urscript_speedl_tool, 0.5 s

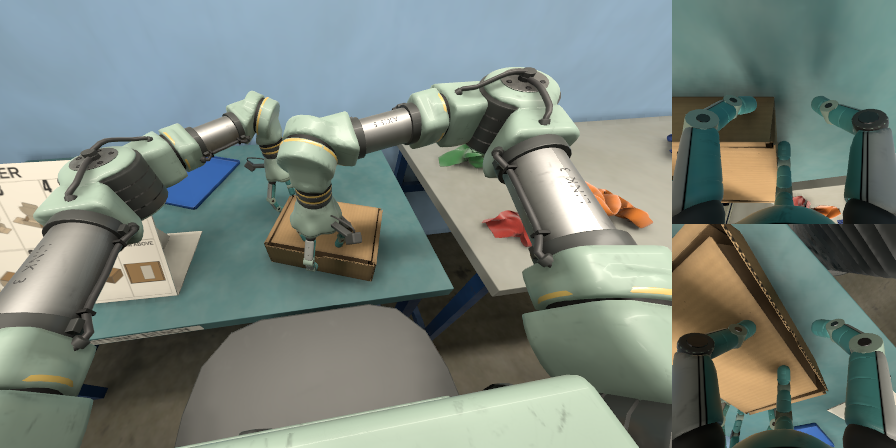R -37 401 288, 0 100 3, -95 1 -30, 71, tips 0 -44 146, 38 21 147, -38 22 146. L -121 437 484, 17 99 -4, -29 8 95, 71, tips 0 43 147, 37 -22 147, -38 -22 147. Base. Head -8 48. Camera 490, 0 75 67, 100 0 0

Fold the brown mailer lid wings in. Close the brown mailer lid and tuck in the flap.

speedl(in_tool([-0.019, -0.010, -0.081, 0.02, -0.05, -0.12]), a=5) # right
rq_move(171) # right
set_thumb([0.000, 0.024, -0.001]) # right
set_index([-0.023, -0.012, 0.000]) # right
set_middle([0.018, -0.013, 0.001]) # right
speedl(in_tool([0.009, 0.014, -0.081, 0.00, 0.00, 0.00]), a=5) # left
rq_move(127) # left
set_thumb([0.000, 0.000, 0.000]) # left
set_index([0.000, 0.000, 0.000]) # left
set_middle([0.000, 0.000, 0.000]) # left
set_base([0.000, 0.000, 0.000])
set_head([0.00, 0.00])
